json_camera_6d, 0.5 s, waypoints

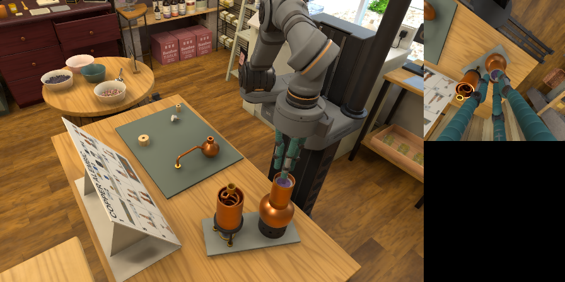R 182 67 730, -1 76 65, 94 -22 27, 24. Base. Camera 1641, 1 -74 -67
{"arm": {"position": [0.182, 0.067, 0.730], "rotation": [-0.343, -0.617, 0.708, 0.939, -0.216, 0.267], "gripper": 0.024}, "base": [0.000, 0.000, 0.000]}

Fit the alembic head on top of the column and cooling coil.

{"arm": {"position": [0.111, -0.004, 0.851], "rotation": [-0.306, -0.583, 0.753, 0.949, -0.127, 0.288], "gripper": 0.024}, "base": [0.000, 0.000, 0.000]}
